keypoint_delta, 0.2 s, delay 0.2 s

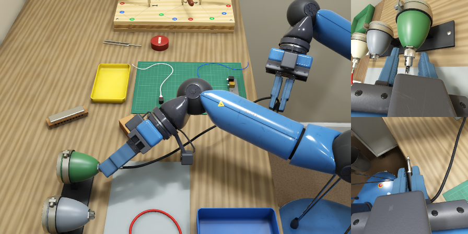R 235 625 680, -29 64 -71, -93 0 37, 11. L -130 636 508, -77 45 -45, 1 72 70, 36. Base. Camera 709, 0 70 72, 100 0 0

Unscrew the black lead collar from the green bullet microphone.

R502501500493502505514502495 L500536519499436433500424488 B500500500
